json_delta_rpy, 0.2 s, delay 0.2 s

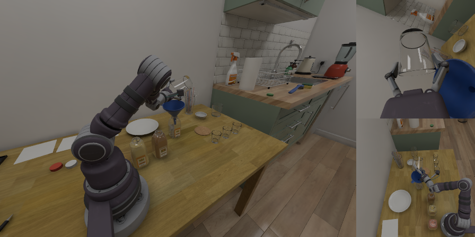R 339 232 1016, 86 50 9, 35 -46 -81, 76. Camera 47 -262 1155, 45 76 -47, 86 -51 0

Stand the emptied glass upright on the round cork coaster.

{"arm": {"position": {"x": 10.5, "y": -1.7, "z": 0.2}, "rotation": {"roll": 0.8, "pitch": 13.8, "yaw": 0.2}, "grip": 0.65}}
